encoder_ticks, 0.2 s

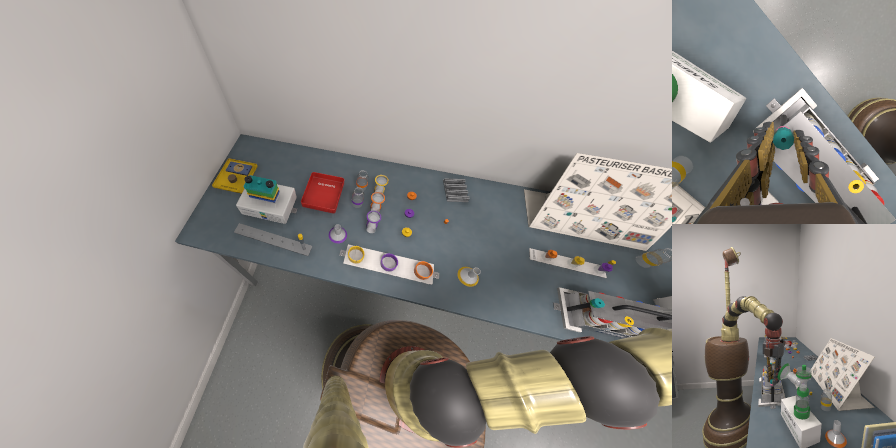R joints 62 63 7 37 0 73 64, 428 -738 132, 0 0 -100, -81 58 0, 26. Torso joints 280. Base. Camera 38 200 894, 45 15 -88, 30 -95 -1
2749,2762,2124,2471,2045,2878,2776,26,280,0,0,2048

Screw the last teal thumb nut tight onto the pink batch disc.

2750,2764,2122,2469,2050,2881,2967,20,280,0,0,2048
